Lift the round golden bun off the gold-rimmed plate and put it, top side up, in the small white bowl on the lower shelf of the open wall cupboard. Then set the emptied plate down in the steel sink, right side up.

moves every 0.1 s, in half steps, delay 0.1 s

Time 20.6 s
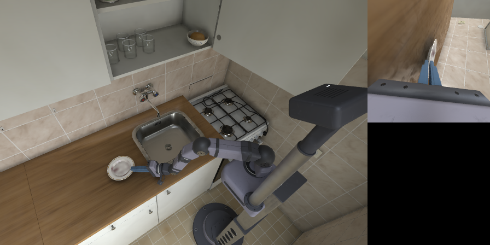C550 R439797399406531512469405504005e538706387

R500494500
R502482499
R504466499
R506446498
R508434500
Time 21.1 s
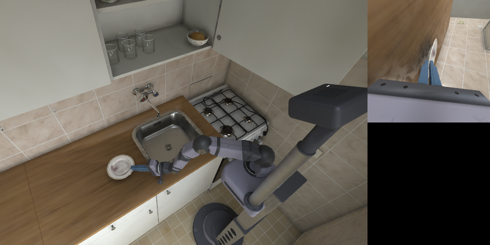C550 R440792399406531512469405504005e538702387

R506442500
R504460499
R502480499
hold
hold
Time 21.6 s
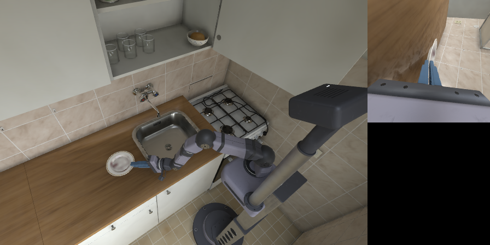C550 R441782399406532512469405504005e540690386

hold
R510498514500498500500
R524498529501496498500
R542498551502496493500
R556500566504494491500
